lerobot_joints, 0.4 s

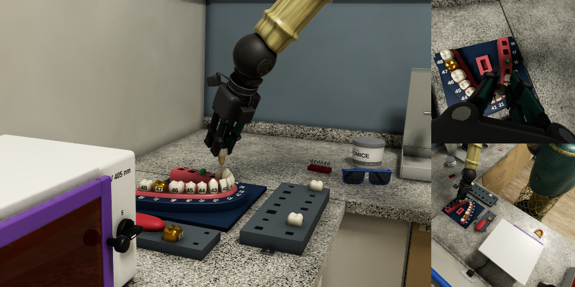R joints 141 11 16 108 -82 -26 87, 828 -188 139, 49 -11 -87, -21 -98 1, 22. Torso joints 667. Base. Camera 117 578 380, 67 -71 -23, -72 -69 2
{"j1.pos": 140.8, "j2.pos": 11.0, "j3.pos": 16.2, "j4.pos": 107.9, "j5.pos": -82.1, "j6.pos": -25.9, "j7.pos": 87.2, "grip.pos": 20, "t1.pos": 667.2, "forward.pos": 0.0, "left.pos": 0.0, "turn_left.pos": 0.0}

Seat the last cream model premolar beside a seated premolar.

{"j1.pos": 134.3, "j2.pos": 18.9, "j3.pos": 18.5, "j4.pos": 101.1, "j5.pos": -82.7, "j6.pos": -21.3, "j7.pos": 66.0, "grip.pos": 0, "t1.pos": 666.8, "forward.pos": 0.0, "left.pos": 0.0, "turn_left.pos": 0.0}
